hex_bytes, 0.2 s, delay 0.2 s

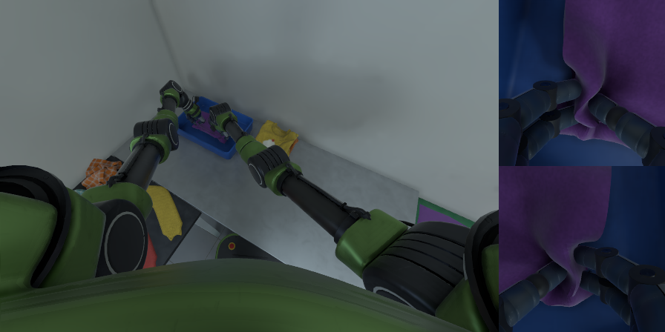R -127 750 581, 21 97 8, 80 -12 -59, 6, tips 0 -21 144, 12 2 147, -12 3 146. L -297 752 683, -7 97 24, 94 15 -31, 4, tips 0 14 144, 12 -9 145, -12 -5 145. Base. Head 5 62. Camera 784, 0 88 47, 100 0 0

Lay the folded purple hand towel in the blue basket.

800800800800800800FEF80080080080080D804800800800800800800800800800FFF8008128088007EF7FE8007ED802800800800800800
